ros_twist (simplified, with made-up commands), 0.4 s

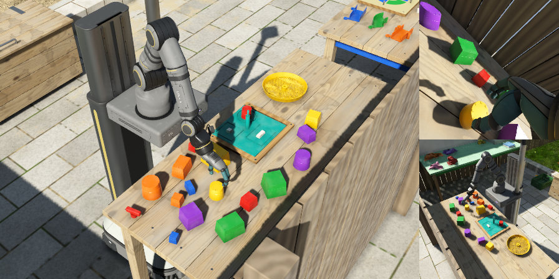R 431 -80 84, 0 1 -100, 99 -11 -1, 56, tips 13 5 104, 18 73 105, 3 73 105. Base. Camera 1118 -963 1335, -46 56 -69, 78 62 -2

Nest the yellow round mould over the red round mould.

twist: {linear: {x: 0.000, y: -0.004, z: -0.008}, angular: {x: 0.00, y: 0.00, z: 0.00}}
gripper: {position: 0.056}
thumb: {thumb_x: 0.000, thumb_y: 0.000, thumb_z: 0.000}
index: {index_x: 0.000, index_y: 0.000, index_z: 0.000}
middle: {middle_x: 0.000, middle_y: 0.000, middle_z: 0.000}
cmd_vel: {linear: {x: 0.000, y: 0.000}, angular: {z: 0.000}}
